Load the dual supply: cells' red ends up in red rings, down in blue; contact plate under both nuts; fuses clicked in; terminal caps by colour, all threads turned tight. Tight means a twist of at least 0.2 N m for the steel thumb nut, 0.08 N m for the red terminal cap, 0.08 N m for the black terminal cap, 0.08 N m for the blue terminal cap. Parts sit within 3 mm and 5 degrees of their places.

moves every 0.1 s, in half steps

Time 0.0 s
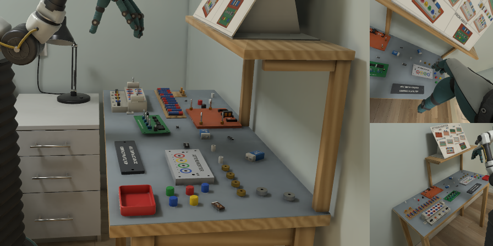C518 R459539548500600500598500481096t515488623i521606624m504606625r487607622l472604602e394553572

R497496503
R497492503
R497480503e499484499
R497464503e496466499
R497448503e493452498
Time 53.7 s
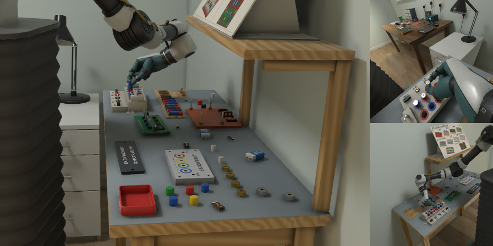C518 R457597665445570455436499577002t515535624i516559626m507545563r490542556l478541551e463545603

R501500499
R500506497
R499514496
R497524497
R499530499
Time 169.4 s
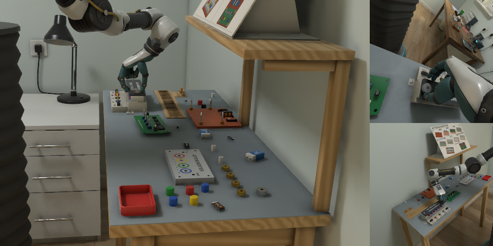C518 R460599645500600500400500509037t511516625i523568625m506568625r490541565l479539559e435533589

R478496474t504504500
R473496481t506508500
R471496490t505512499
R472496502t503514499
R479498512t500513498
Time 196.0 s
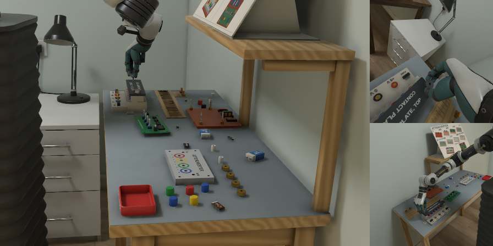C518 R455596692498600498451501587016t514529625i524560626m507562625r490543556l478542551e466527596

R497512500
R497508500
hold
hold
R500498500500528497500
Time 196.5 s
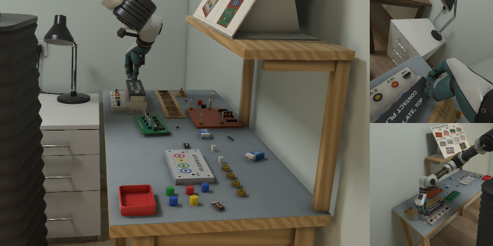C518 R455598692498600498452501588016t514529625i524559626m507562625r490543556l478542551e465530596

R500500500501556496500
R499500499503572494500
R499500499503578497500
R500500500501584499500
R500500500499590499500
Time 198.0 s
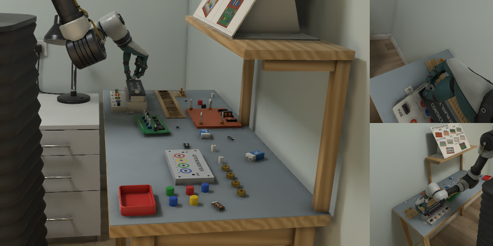C518 R457598696499600500574501567023t515520626i524557625m507560625r490543556l478542551e430559600

R508498540501460499500t499504499i501508501m500507501
R507498527501460499500t498503498i500511500m500508500r500499501l500500501
R508498514501460499500t497503498m500504500r500498504l500498503
R508496503500460500500t497502498m500502500r500499503l501498505
R510496493500460500500t496503499r500498506l501499503
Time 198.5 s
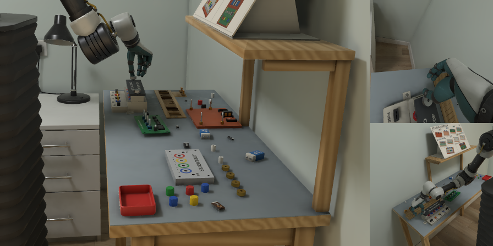C518 R459598701499600500548500588028t518526624i524569626m507568625r490542559l478540554e439555600

R510496485500460500500t495501499r500500504l501498503
R509498480500460500500t494498500r500500504l501498503
R503498477500460500500t494495501i500499500r500500502
R498500477500460500500t495492502r500500502l500500502
R490500481500460500500t497490502r500500502
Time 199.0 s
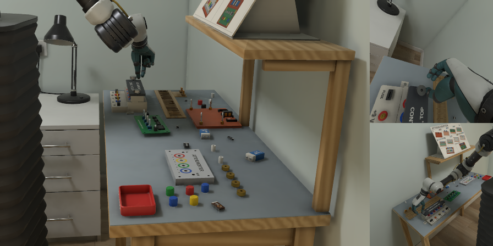C518 R461598698500600500518500598023t512530623i524568626m507568625r490541564l479538558e452544593

R482498487500460500500t500490502r500500502l500500501
R472496494500460500500t502496501r500499501l500500501
R469496499500462500500t504502500
R465496504501462501500t505504500
R462496509501462501500t507506500
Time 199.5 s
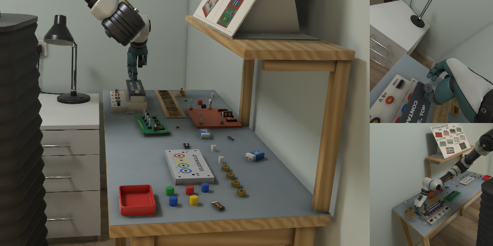C518 R454599695501600500480500598037t509516625i524568626m507568625r490540566l478539559e457539593

R462496512501462501500t509510500
R467496515501464501500t509514499
R478496518500462500500t505517498
R490498518500462500500t501513498
R501498513499462501500t498502500
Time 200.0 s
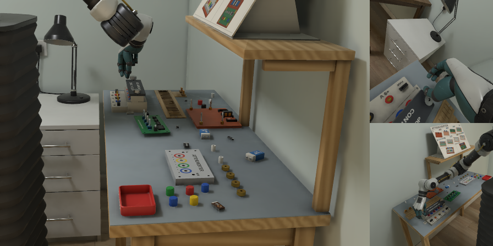C518 R449599699500600500449500586022t519531624i524568626m507568625r490540566l478539559e456541599

R508498506499462501500t496496501
R514496503500462500500t497494501
R517496500501462499500
R520498495500462500500t497493501
R519500490500462500500t496491501
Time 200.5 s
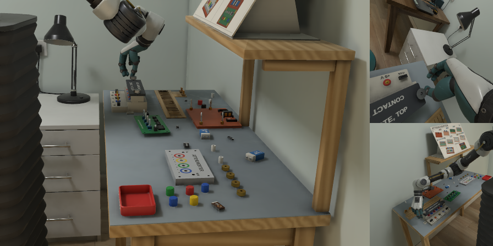C518 R452598699499600500423499563021t516532623i524568626m507568625r490540566l478539559e457540608

R513500482500462500500t497489501
R505500476499462499500t499489501
R495498472499462499500t501491501
R485496470500462500500
R481498469500462500500t505497501
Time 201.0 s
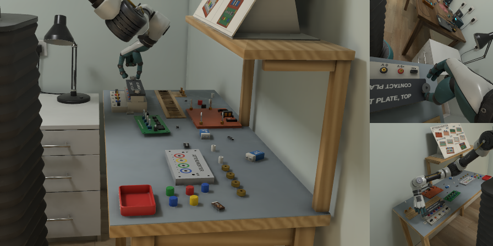C518 R453598694500600501407500536034t509519624i524568626m507568625r490540566l478539559e457539612

R475498468497464500500t507501501
R474498473497464500500t508506500
R472496480500464500500t507511500
R476496492500470500500t504514499
R480496505500478500500t501514499
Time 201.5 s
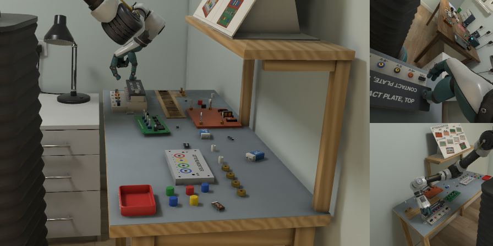C518 R447598689500600500400500504030t519523625i524568626m507568625r490540566l478539559e454542614

R488498517t499510498
R497500523t497504499
R505498526t497499500
R512498524t496496501
R517498520t495493501
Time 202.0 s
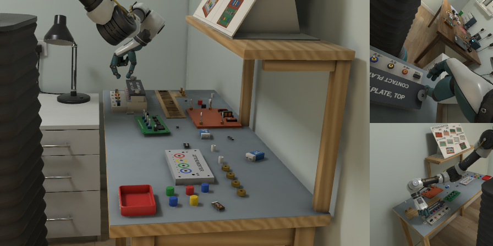C518 R447598695499600500400499501020t517533623i524568626m507568625r490540566l478539559e449544622

R522498512t495490502
R521498502t497489502
R520498492t499489502
R512498480t501491501
R503498475t502495500
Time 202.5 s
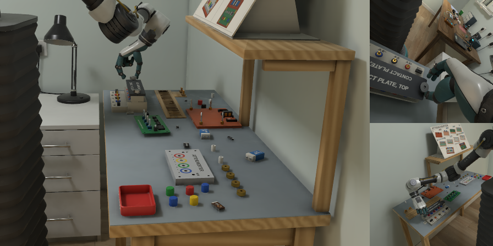C518 R452599695500600500400500501031t511522625i524568626m507568625r490540566l478539559e450542624

R498498480t504498500
Rt506501500
R497496494t507505500
Rt507507500
Rt507509500
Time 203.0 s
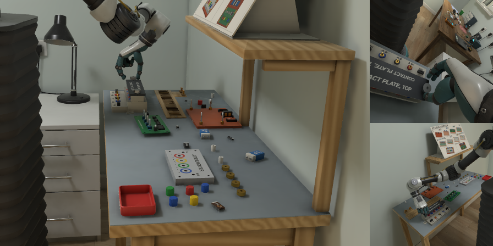C518 R452599693500600500400500501036t512517625i524568626m507568625r490540566l478539559e451542621

Rt507510499
Rt507512499
R490498490t507513498
R483498480t507514498
R476498473t507515498
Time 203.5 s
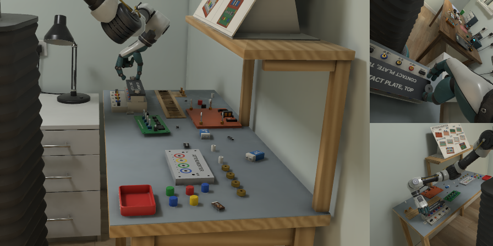C518 R452599690501600500400501501036t517517625i524568626m507568625r490540566l478539559e452542619

R469498477t506518497
R471496490t501518497
R477496502500500500500t498508498
R487498512t496495501
R493498521t495491502
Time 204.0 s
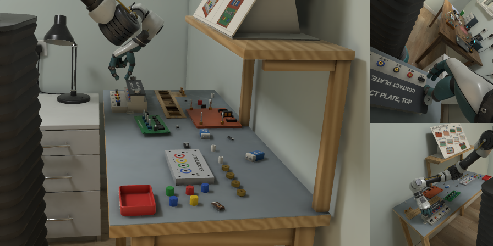C518 R446599690500600500400500501021t518532623i524568626m507568625r490540566l478539559e452543616

R500498525
R507498524t498495501
R515498524t496493501
R521498519t495491501
R524498508t496489502
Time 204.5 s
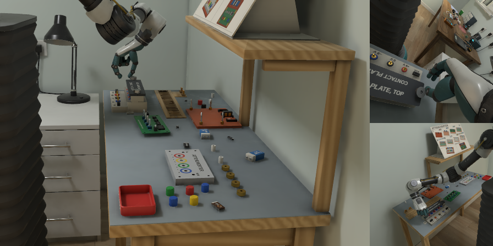C518 R449599696500600500400500501022t514531623i524568626m507568625r490540566l478539559e448544624

R521500496t498488502
R517498486
R508498476t502494501
R498496472t503498500
R488496467t507499500
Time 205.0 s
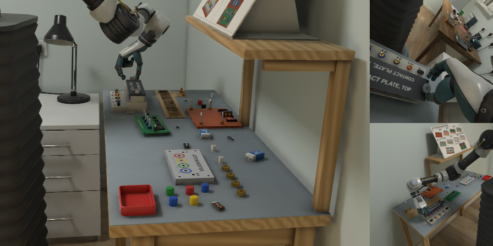C518 R452599692500600500400500501036t508517625i524568626m507568625r490540566l478539559e451542622

R482496470t510502500
R476496475t510508500
R471496487t508513500
R473496501t504515499
R481496512t500513499
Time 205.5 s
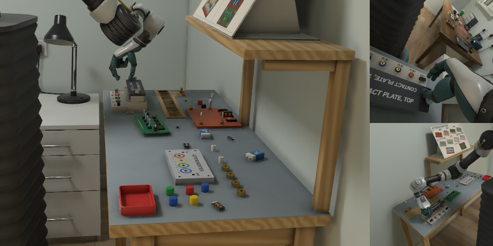C518 R447599689500600500400500501028t520525625i524568626m507568625r490540566l478539559e452543616

R491498520t497505499
R500498525t496500500
R508498526t497497500
R515498524t495494501
R521498519t494491501
